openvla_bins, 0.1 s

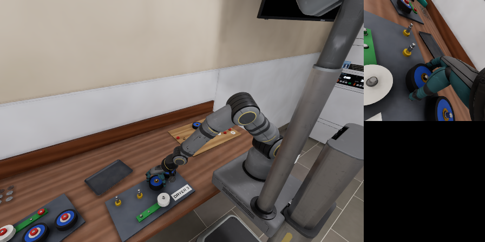R -121 294 812, -5 87 50, -96 -18 21, 68, tips 12 -2 105, 18 78 106, 3 78 105. Base. Camera 1540, 3 -86 -51

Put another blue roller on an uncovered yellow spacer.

129 124 127 128 128 128 218 128 126 128 128 130 128 128 129 128 128 128 128
